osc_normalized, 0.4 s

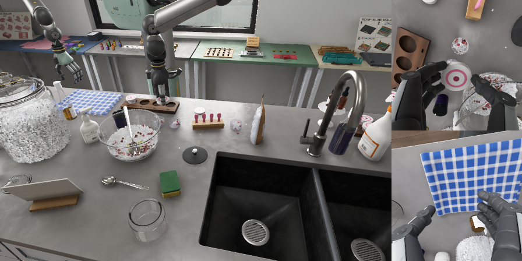R 398 -242 1058, 0 0 -100, -22 98 0, 78, tips 0 -50 145, 23 46 147, 0 46 147, -23 47 147. L 377 361 1070, -1 1 -100, 80 60 0, 53, tips 0 35 144, 23 -26 146, 0 -36 146, -23 -28 147. Base. Camera 1113 936 1597, -69 -38 -62, -47 88 -3

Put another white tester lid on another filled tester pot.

[0.001, 0.004, 0.001, -0.003, 0.000, 0.000, -0.24, 0.000, 0.000, 0.000, 0.000, 0.000, 0.000, 0.000, 0.000, 0.000, 0.000, 0.000, 0.000, -0.059, 0.136, -0.223, 0.006, 0.008, -0.126, 0.39, 0.000, 0.000, 0.000, 0.000, 0.000, 0.000, 0.000, 0.000, 0.000, 0.000, 0.000, 0.000, 0.000, 0.000, 0.000]
